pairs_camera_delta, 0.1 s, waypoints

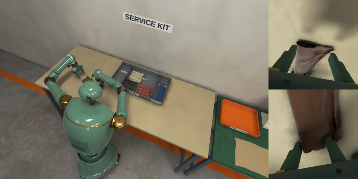R -353 -17 1608, -6 62 78, 41 -70 59, 50. L -561 -153 1640, 30 72 63, 42 -69 58, 70. Base. Camera 1287, 7 -62 -78

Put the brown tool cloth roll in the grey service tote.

R: position x=+0 y=+0 z=-1 rotation rx=-0.5 ry=-0.2 rz=+0.1 grip=-10 | L: position x=+1 y=+0 z=+0 rotation rx=+0.4 ry=-0.6 rz=+0.5 | base forward=+0 left=+1 turn_left=+0.0
